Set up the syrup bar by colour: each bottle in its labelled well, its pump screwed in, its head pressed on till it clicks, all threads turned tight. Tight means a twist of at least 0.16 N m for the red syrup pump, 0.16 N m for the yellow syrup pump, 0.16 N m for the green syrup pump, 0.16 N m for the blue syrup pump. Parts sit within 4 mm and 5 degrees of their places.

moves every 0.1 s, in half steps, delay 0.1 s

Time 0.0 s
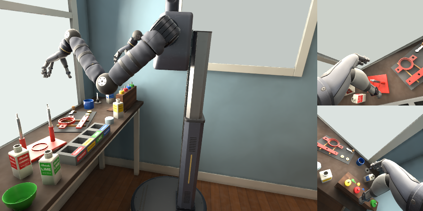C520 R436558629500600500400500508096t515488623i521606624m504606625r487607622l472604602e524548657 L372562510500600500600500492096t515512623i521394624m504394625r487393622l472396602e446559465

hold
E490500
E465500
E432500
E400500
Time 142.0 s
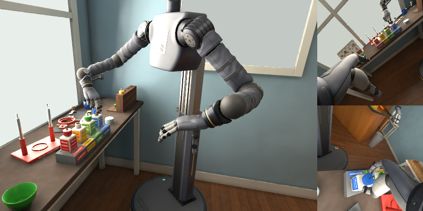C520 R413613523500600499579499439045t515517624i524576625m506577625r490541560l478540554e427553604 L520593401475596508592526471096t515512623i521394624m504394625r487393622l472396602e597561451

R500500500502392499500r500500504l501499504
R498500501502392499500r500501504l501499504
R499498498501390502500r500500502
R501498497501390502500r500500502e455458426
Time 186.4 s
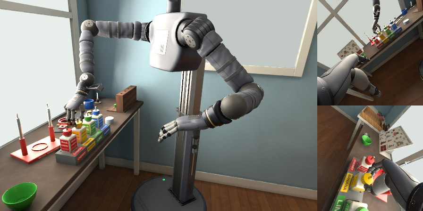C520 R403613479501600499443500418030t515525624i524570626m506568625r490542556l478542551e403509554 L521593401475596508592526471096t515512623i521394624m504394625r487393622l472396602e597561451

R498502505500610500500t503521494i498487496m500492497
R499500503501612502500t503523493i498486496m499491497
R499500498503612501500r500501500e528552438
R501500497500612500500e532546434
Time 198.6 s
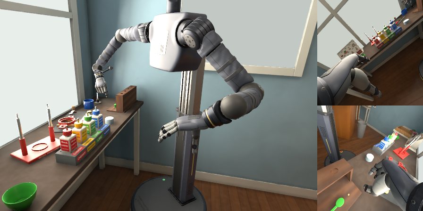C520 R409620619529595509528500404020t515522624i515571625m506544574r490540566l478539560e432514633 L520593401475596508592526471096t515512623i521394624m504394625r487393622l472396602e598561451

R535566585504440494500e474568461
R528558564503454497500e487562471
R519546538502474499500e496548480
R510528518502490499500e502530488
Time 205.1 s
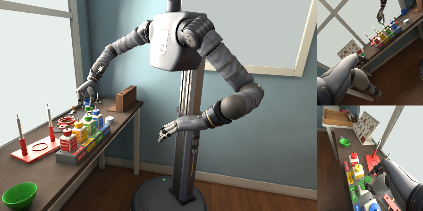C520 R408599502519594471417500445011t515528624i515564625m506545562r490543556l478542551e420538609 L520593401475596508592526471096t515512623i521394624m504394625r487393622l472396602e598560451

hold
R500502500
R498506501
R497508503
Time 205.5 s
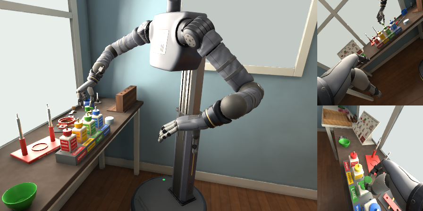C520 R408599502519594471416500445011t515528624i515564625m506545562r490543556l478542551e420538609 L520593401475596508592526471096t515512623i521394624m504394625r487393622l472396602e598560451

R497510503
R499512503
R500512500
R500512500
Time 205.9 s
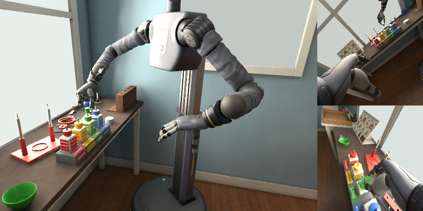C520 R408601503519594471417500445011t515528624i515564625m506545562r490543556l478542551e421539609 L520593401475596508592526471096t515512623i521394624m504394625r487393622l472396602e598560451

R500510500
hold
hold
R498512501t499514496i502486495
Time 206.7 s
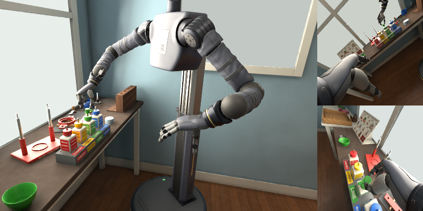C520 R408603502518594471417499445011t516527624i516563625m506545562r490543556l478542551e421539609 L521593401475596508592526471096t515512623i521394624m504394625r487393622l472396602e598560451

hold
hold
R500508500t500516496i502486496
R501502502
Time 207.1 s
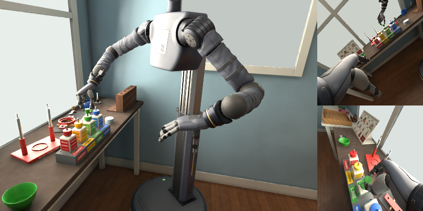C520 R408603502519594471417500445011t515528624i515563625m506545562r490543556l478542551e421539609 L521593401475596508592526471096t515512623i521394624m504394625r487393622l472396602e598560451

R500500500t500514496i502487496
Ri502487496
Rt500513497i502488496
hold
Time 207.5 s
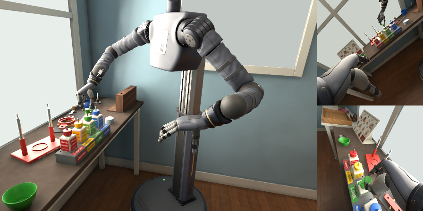C520 R408602502519594471416500445011t515528624i516563625m506545562r490543556l478542551e421539609 L520593401475596508592526471096t515512623i521394624m504394625r487393622l472396602e598560451

Rt500509498i501491498
Rt500503499i500497499
Rt500499500i500501500
Rt500498500i500502500
Rt500497500i500503500
Rt500496500i500504500
hold
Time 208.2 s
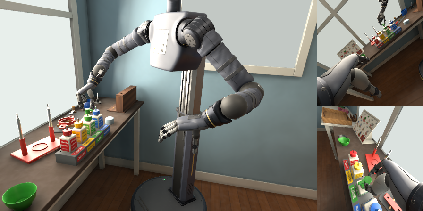C520 R408603503519594472416500445016t515525624i515566625m506545562r490543556l478542551e421539609 L521593401475596508592526471096t515512623i521394624m504394625r487393622l472396602e598560451

R500500500t500499500i500503500m500499504r500499502l500499501
Ri500503500m500498507r500498506l501498505
Rm500499509r500499504l500498504
R500496500r500497504l501498504
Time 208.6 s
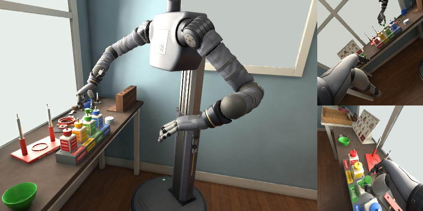C520 R408603502519594472416500445019t515523624i515570625m506543567r490541559l478540554e421539609 L520593401475596508592526471096t515512623i521394624m504394625r487393622l472396602e598560451

R500478500m500501505r500498504l500499504
R498460505501502502500t500499500m500500502l501499504
R497458534503512503500m500500502l500500503
R495468568508522503500r500500502e512462547
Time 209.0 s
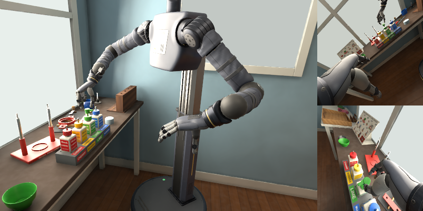C520 R407597504517594472416500446020t515523624i515571625m506543573r490539564l479539558e421536612 L520593401475596508592526471096t515512623i521394624m504394625r487393622l472396602e598560451

R491490600511532504500
R489510616511538504500r500501501
R490520622512540503500r500501501
R490520622512542503500
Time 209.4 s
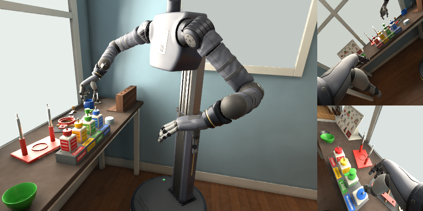C520 R405596526508597475405500469020t515522624i515571625m506543574r490540565l478539559e428528625 L520593401475596508592526471096t515512623i521394624m504394625r487393622l472396602e598560451

R491522620514542503500
R494522621516542502500
R496522622515542500500
R499520623514542498500
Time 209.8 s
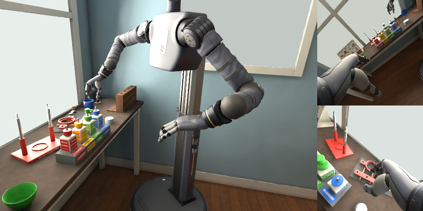C520 R403601556499599486400500504020t515522624i515571625m506543574r490540566l478539559e435518634 L520593401475596508592526471096t515512623i521394624m504394625r487393622l472396602e598560451

R501520622514540498500
R504522620514538498500
R507522621512538497500
R507522621511538495500
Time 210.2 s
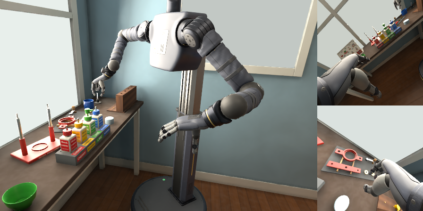C520 R403605579498600494405500530020t515522624i515571625m506543574r490540566l478539559e439508639 L520593401475596508592526471096t515512623i521394624m504394625r487393622l472396602e598560451

R510522622513536494500
R511522622512534493500
R513520621510536493500
R516522622510538493500
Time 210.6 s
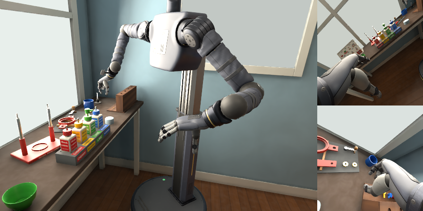C520 R406610606502600502416500554020t515522624i515571625m506543574r490540566l478539559e442500641 L520593401475596508592526471096t515512623i521394624m504394625r487393622l472396602e598560451

R518522621509538492500
R519520620511538491500
R521520619510538489500e509492505
R524522620509540490500
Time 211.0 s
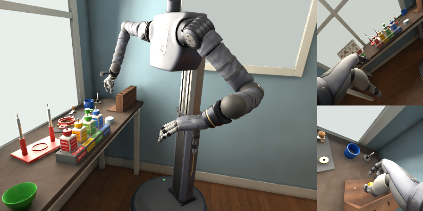C520 R410615633510599508435500576020t515522624i515571625m506543574r490540566l478539559e444497642 L520593401475596508592526471096t515512623i521394624m504394625r487393622l472396602e598560451

R526522620508542488500
R530522620507544486500
R532520619507542486500
R536522617506540489500
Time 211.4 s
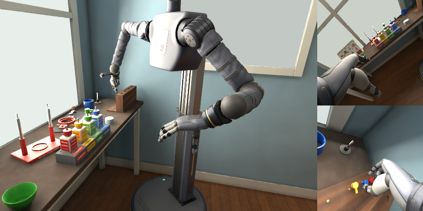C520 R416620659522597508463501593020t515522624i515571625m506543574r490540566l478539559e444499642 L520593401475596508592526471096t515512623i521394624m504394625r487393622l472396602e598560451

R539528614503538488500
R539532610503536488500
R536542589502532490500
R532548564503526492500
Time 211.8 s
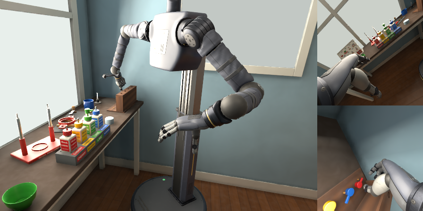C520 R425626683532595503490501599020t515522624i515571625m506543574r490540566l478539559e441509640 L521593401475596508592526471096t515512623i521394624m504394625r487393622l472396602e598560451

R525546537502514495500
R520538515
R511522504
hold
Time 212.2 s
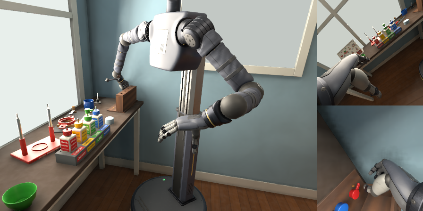C520 R430635690535594500498500600020t515522624i515571625m506543574r490540566l478539559e441519639 L520593401475596508592526471096t515512623i521394624m504394625r487393622l472396602e598560451

hold
hold
R504514498
R508528499501502502500
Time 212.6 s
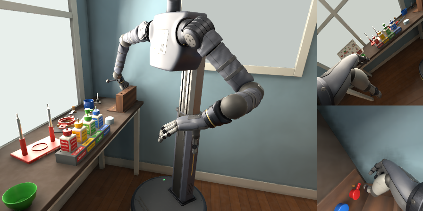C520 R431637690535594501498500600020t515522624i515571625m506543574r490540566l478539559e441520638 L520593401475596508592526471096t515512623i521394624m504394625r487393622l472396602e598560451

R511534500
R509530500
R498520501
R482508499
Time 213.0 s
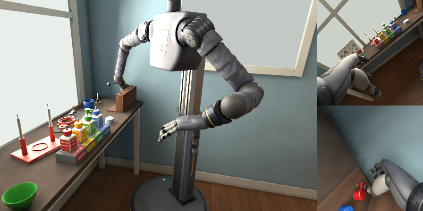C520 R432643690534594500499500600020t515522624i515571625m506543574r490540566l478539559e441527637 L520593401475596508592526471096t515512623i521394624m504394625r487393622l472396602e598560451

R475500498
R473500494
R476502491t503500501
R480502489t504500501
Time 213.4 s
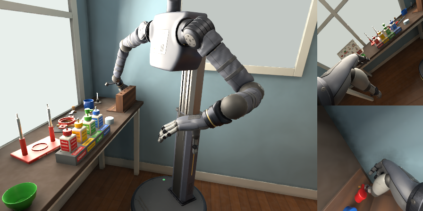C520 R427643689534594501499500600019t512523624i515571625m506543574r490540566l478539559e441528636 L521593401475596508592526471096t515512623i521394624m504394625r487393622l472396602e598560451

R488502492t504499501
Rt505498500
hold
Rt505497500
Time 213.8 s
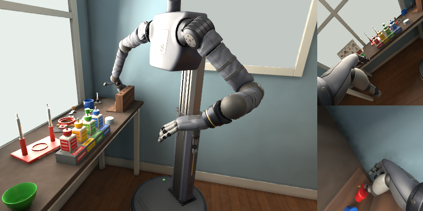C520 R425643688534594501499500600019t514524624i515571625m506543574r490540566l478539559e440528635 L521593401475596508592526471096t515512623i521394624m504394625r487393622l472396602e598560451

Rt504497501
Rt504497501
hold
hold
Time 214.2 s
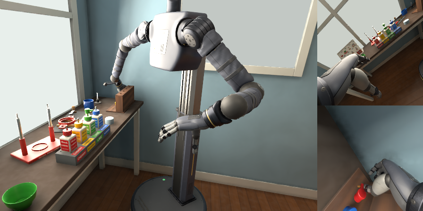C520 R425642688534594501499500600020t515523624i515571625m506543574r490540566l478539559e440528635 L521593401475596508592526471096t515512623i521394624m504394625r487393622l472396602e598560451

R498494501t504497501
R496482500499502498500
R492468486499508492500
R491460469499516483500t499501500
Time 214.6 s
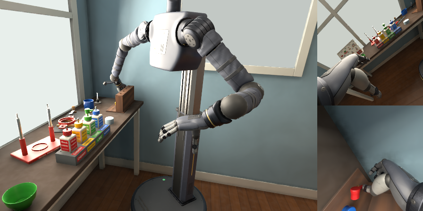C520 R424639687536593499502500600022t519520625i515571625m506543574r490540566l478539559e440525636 L520593401475596508592526471096t515512623i521394624m504394625r487393622l472396602e598560451

R494464457499522478500t497502499
R502476455499522477500
R510500467497514484500
R513516484
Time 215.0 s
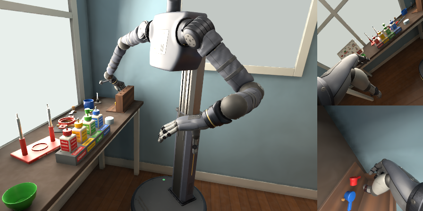C520 R425634678549587492516500599020t516522624i515571625m506543574r490540566l478539559e438525635 L520593401475596508592526471096t515512623i521394624m504394625r487393622l472396602e598560451

R509514496t499500500
R504506500
hold
hold
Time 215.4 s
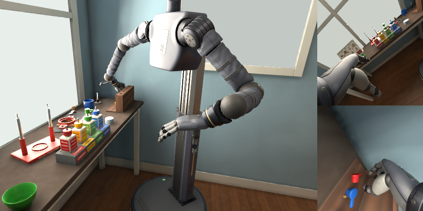C520 R426636678549587492516500599020t515522624i515571625m506543574r490540566l478539559e438526634 L521593401475596508592526471096t515512623i521394624m504394625r487393622l472396602e598560451

R489494490500512500500
R476488480500526500500
R462484468500542500500
R458484459499550498500
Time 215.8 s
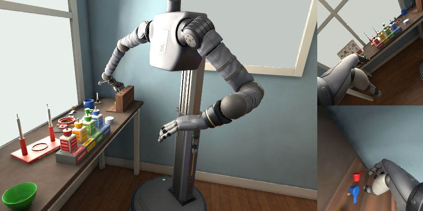C520 R422634674547587483534500594020t515522624i515571625m506543574r490540566l478539559e436529632 L521593401475596508592526471096t515512623i521394624m504394625r487393622l472396602e598560451

R475500463499536498500
R497518473500516500500
R505518487
hold
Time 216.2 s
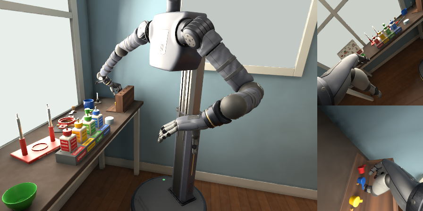C520 R418635667543587475549500587020t515522624i515571625m506543574r490540566l478539559e435536628 L520593401475597508592526471096t515512623i521394624m504394625r487393622l472396602e598560451

R501500502500500500500
R500500500
R501502497
R507514495
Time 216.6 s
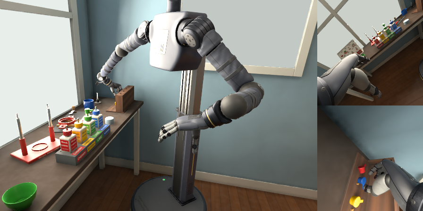C520 R419636667543587475549500587020t515522624i515571625m506543574r490540566l478539559e435536627 L520593401475597508592526471096t515512623i521394624m504394625r487393622l472396602e598560451

R513526494
R516532491
R515530494
R509518496502500499500
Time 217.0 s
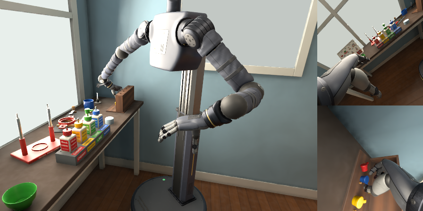C520 R422642666543587475549500587020t515522624i515571625m506543574r490540566l478539559e436541625 L520593401475596508592526471096t515512623i521394624m504394625r487393622l472396602e598560451

hold
hold
hold
Rt500508500i500493500
R500500500t500502500i500498500
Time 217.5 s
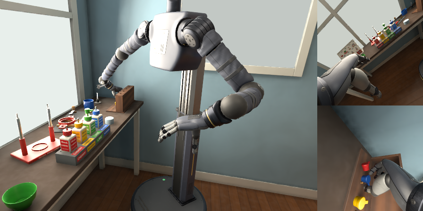C520 R422642666544587476549499587019t515523624i515570625m506543574r490540566l478539559e436542625 L520593401475596508592526471096t515512623i521394624m504394625r487393622l472396602e598560451

Rt500507499i500494499m500500499r500500498l501500499
Rt500504500i500496500m500500501r499500500l501500500
Ri500497500r500500501
Rt500499500i499500500m500500501r500500501
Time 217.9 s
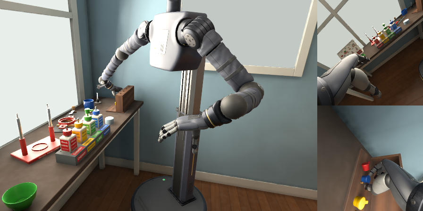C520 R422642666544587476549499587012t515528624i515566625m506543574r490540566l479539559e436542625 L520593401475596508592526471096t515512623i521394624m504394625r487393622l472396602e598560451

Rt501505498i501495498m500500498r500500499l500500499
Rt501510497i501490497m500500497r500500497l500500497
R500490500t501511497i502490497m500500497e492484508
R498474501t501511497i501490497m500500497r500500497l501501497
R495460504m500500497r500500497
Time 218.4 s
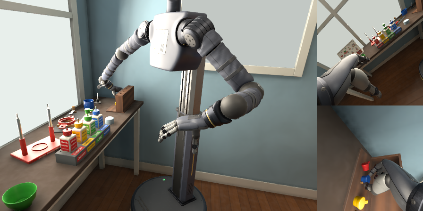C520 R422641666544587476549499587010t515529624i516565625m507543572r490540563l479539557e435538627 L520593401475596508592526471096t515512623i521394624m504394625r487393622l472396602e598560451

R492456506m500500497l501501498
R493466503m500500497r500500497l500500498
R496484500
Rm500500497r500501497l500500498
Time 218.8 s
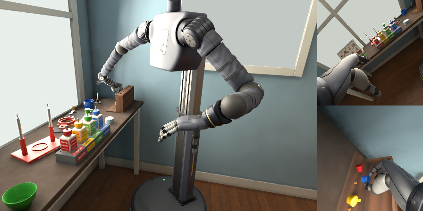C520 R420633666544587476549499587010t515529624i515565624m507543567r490540560l479540554e435531630 L521593401475596508592526471096t515512623i521394624m504394625r487393622l472396602e598560451

hold
Rm500500497r500501498l500501498
R497488499
R492468497i502490498m500501498r500501499
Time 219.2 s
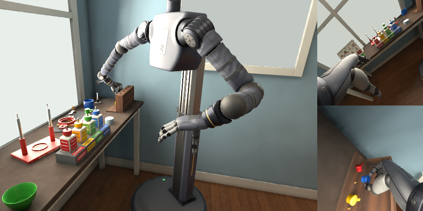C520 R420633666544587476549499587010t515529624i515565624m507543565r490541557l479541552e435530631 L520593401475597508592526471096t515512623i521394624m504394625r487393622l472396602e598560451

R480448478500494500500
R468438442499486498500
R461440410499480498500t500511498i501489497m500501499r499501499l500501499
R458452389500478500500
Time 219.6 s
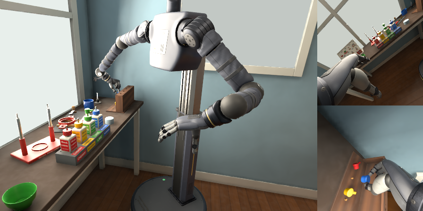C520 R415622658546586479543499590011t515529624i516565625m507544563r490542557l478541551e435518635 L520593401475597508592526471096t515512623i521394624m504394625r487393622l472396602e598560451

R460462378500478500500
R463468374500476500500
R469472374500476500500
R475472371499476498500
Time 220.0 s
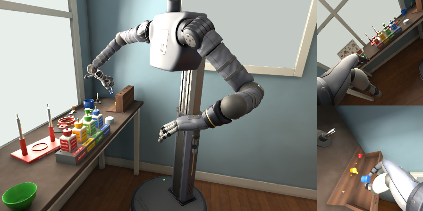C520 R407613633548587488526499596011t515529624i515565625m507545562r490542556l478542551e433517633 L520593401475597508592526471096t515512623i521394624m504394625r487393622l472396602e598560451

R481472371497476499500
R485470371500478500500e466522462
R490470371500480500500e464524457
R492470371499480498500e460528448
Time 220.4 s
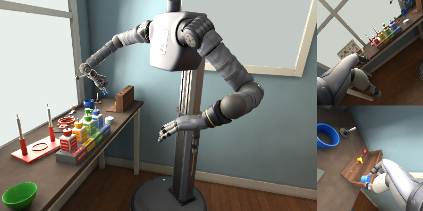C520 R403607605549587496509499600011t515529624i515565625m507545562r490542556l478542551e426522625 L520593401475597508592526471096t515512623i521394624m504394625r487393622l472396602e598560451

R496472371499478498500e458528440
R500472369500478500500e451514427
R504470369500478500500e444494415
R509470370499478498500e442480405
